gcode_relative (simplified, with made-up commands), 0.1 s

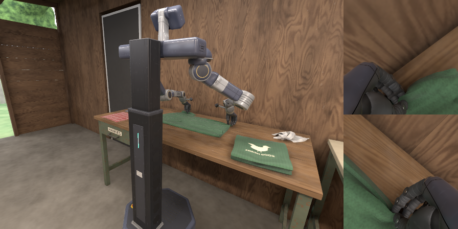R 611 -246 815, 2 0 -100, 100 0 2, 0, tips 17 48 120, 25 59 125, 4 58 124, -12 56 122, -28 57 109. L 725 226 815, 2 0 -100, -100 0 -2, 0, tips 15 -47 121, 19 -60 125, 4 -57 124, -12 -55 122, -28 -56 109. Base. Camera -723 -620 1243, 78 57 -26, 59 -80 2

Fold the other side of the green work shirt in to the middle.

T1 M100 (thumb) 0.1 1.0 -0.1
T1 M100 (ring) 0.0 -1.1 0.0
T2 M100 (index) -0.3 1.0 -0.8
T2 M100 (middle) -0.5 1.3 -0.7
